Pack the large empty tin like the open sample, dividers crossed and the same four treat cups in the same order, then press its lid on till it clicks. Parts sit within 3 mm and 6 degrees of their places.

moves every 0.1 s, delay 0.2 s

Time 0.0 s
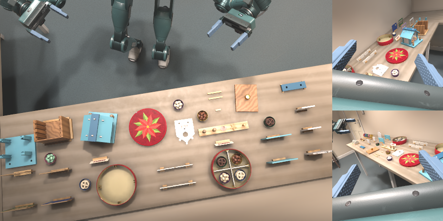C578 R392714374586509449449499414110e359769446 L546711358430511430440544567110e568766438

hold
R500497500 L500497500
R500490500e500490500 L500490500e501490500
R500482500e500482500 L500482500e500482500
R500478500e500478500 L500478500e500478500
R500478500e500478500 L500478500e500479500
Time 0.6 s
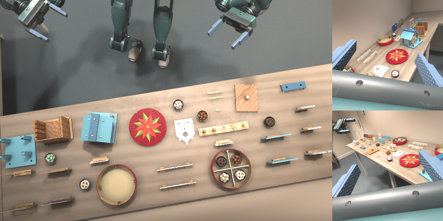C578 R392709374586509449449499414110e358765446 L546706358430511430440544567110e568761438

R500481500e501480501 L500482500e498481501
R500489500e501488502 L500490500e498488501
L500497500
hold
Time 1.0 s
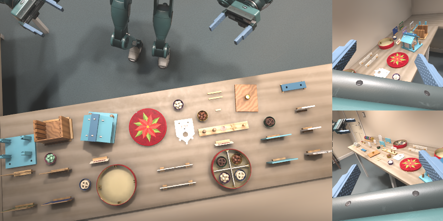C578 R392702374586509449449498414110e358757446 L546698358430511430440544567110e568754438

hold
hold
hold
L500499499
L502499498499498498500
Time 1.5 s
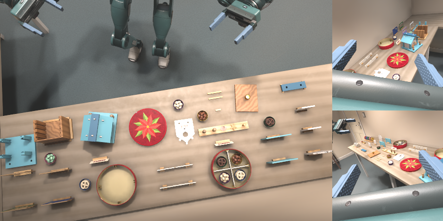C578 R392702374586509449449499414110e358757446 L546698358430511430440544567110e568754438

L504499495498496497500
L506498493497495496500
L509497490496493494500
L512495488495491491500e505494502
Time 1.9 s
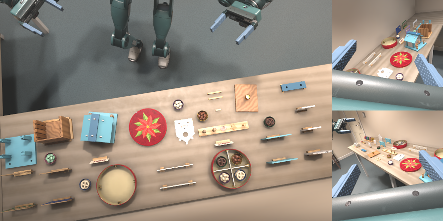C578 R392702374586509449449499414110e358757446 L547698356434511426439548563110e568753438

L514494487493489489500e506493503
L516492487492488488500e506494502
L519489486491487486500e507493501
L521485486490486484500e508491501
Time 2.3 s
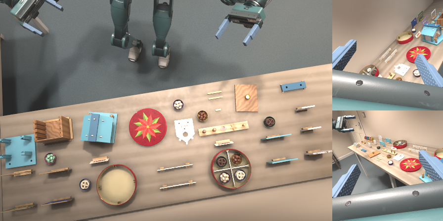C578 R392702374586509449449499414110e358757446 L553695350448512415439564547110e571750439

L522482487488484481500e507491501
L522478488487484478500e508490501
L522473489486484476500e508489500
L520469491484483474500e508489500
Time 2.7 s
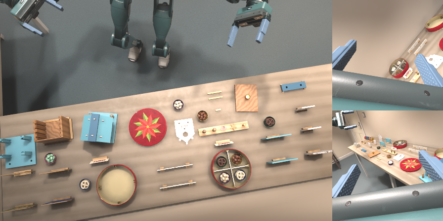C578 R392702374586509449449499414110e358757446 L563687344472507404453586520110e574746439

L516466493484484471500e508489499
L510465494484485468500e507489496
L503465493484485466500
L496468492485485464500
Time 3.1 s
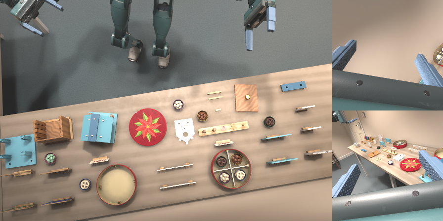C578 R392702374586509449449499414110e358757446 L570673340495489401493599489110e578741438

L489470492486486462500
L482473492486486460500
L475474493486486458500e502492488
L467475495485486455500e501493487
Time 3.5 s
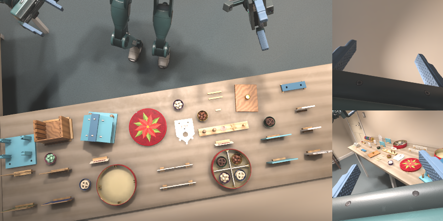C578 R392702374586509449449499414110e358757446 L565659337503465406552581472110e580736434

L460478498483487453500e501493488
L454482501480488451500e500496489
L455489503478490452500e496503490
L460496506477492457500
